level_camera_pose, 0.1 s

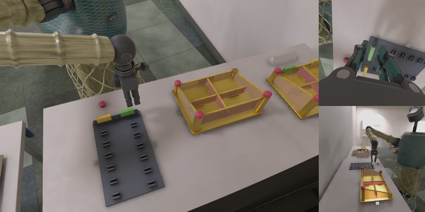R -115 618 477, 1 100 0, 32 -1 -95, 30. Base. Camera 736, -1 82 58, 100 1 0
R471655369501600500532499405030 B500500500

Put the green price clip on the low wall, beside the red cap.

R466659366500600499531499405030
